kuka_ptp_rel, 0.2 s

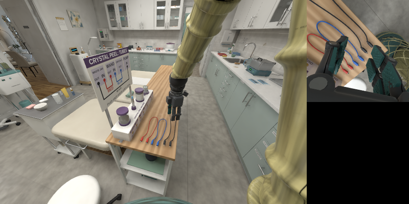R joints 163 -6 -3 126 10 -38 -101, 577 -217 202, 0 -1 -100, -100 -4 0, 50. Torso joints 606. Base. Camera 137 -16 622, 81 -14 -57, -17 -99 0

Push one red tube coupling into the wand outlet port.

PTP_REL {A1 -2.25, A2 1.03, A3 6.05, A4 -0.16, A5 -4.66, A6 2.79, A7 -8.14}
